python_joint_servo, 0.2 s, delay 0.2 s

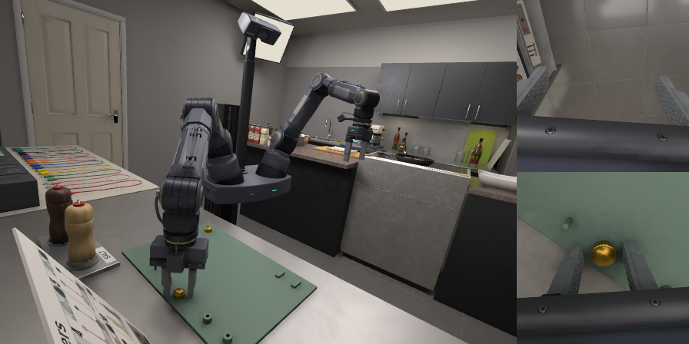R joints 33 56 -9 50 -9 63 3, 523 -569 883, 0 1 -100, 62 79 0, 40. L joints -14 24 1 84 -20 78 21, 483 167 1139, 0 0 -100, 0 100 0, 110. Torso joints 573. Base. Camera 968 -784 1291, -71 66 -25, 65 75 11
right.servo_j([0.584, 0.971, -0.162, 0.867, -0.155, 1.099, 0.061])
right.gripper.move(0.040)
left.servo_j([-0.252, 0.421, 0.018, 1.460, -0.352, 1.370, 0.358])
left.gripper.move(0.110)
torso.move(0.573)
base.move(0.000, 0.000, 0.000)

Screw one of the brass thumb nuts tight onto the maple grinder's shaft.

right.servo_j([0.586, 0.973, -0.162, 0.864, -0.155, 1.102, 0.059])
right.gripper.move(0.016)
